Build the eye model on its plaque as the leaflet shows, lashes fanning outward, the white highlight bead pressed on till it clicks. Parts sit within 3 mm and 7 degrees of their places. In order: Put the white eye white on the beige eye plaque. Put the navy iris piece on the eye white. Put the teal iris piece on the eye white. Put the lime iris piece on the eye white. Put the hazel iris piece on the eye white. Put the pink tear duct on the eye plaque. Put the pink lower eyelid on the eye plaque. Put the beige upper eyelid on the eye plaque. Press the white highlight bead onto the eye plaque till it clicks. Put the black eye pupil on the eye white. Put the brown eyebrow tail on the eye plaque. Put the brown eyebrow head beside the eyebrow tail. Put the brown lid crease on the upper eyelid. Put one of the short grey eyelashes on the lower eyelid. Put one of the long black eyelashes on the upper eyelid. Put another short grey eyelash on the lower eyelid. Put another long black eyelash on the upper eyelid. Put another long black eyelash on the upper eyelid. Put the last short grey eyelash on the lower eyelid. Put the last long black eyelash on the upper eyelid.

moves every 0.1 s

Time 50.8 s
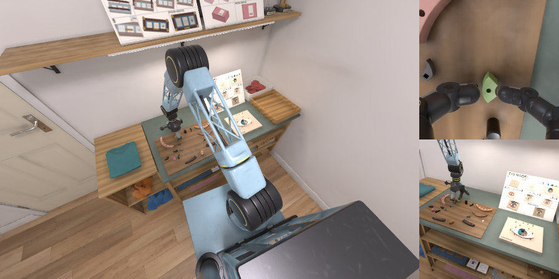C554 R444716418500600500453500588021t500477658i530624657m500521660r470623658e489555365

R500500501t500505500m500495500
Rm500495500
Rt500504500m500495500r500502498
R500499500t500500501m500498500
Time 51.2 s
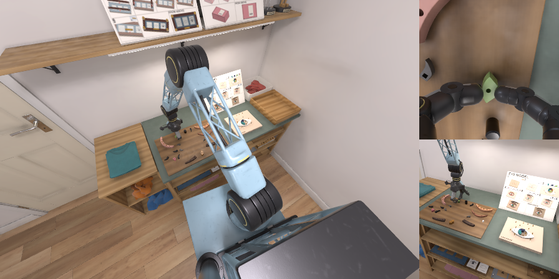C554 R444716419500600500453500588012t500481658i530624657m500517661r470622659e489555366

Rt500501498i500498502m500495497r500501499
R500497500t500504497i500493506m500491494r500498502
R500493500t500506496m500488493r500494505
R500484500i500492506r500491507
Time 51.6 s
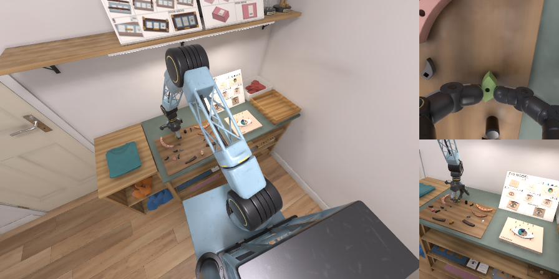C554 R444715419500600500453500588012t500481658i530619661m500515660r470619662e490554365

R502477500t500508496i500492506m500487494r500491506
R507473502500499500500i500492506r500494504
R515475503i500492505r500498501
R529483506500498500500i500492505
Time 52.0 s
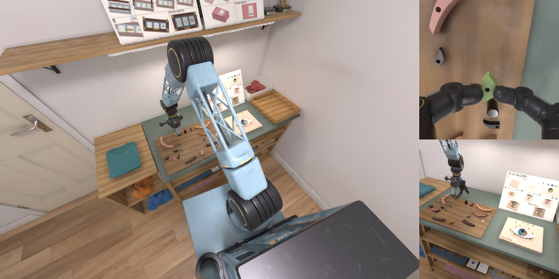C554 R447705419500600500452500588011t500481658i530610668m500515661r470605672e494547362

R541492509500497500500i500492505r500503498
R553498512500496500500i500492505
R559499513499496500500i500492504
R562499514499496500500
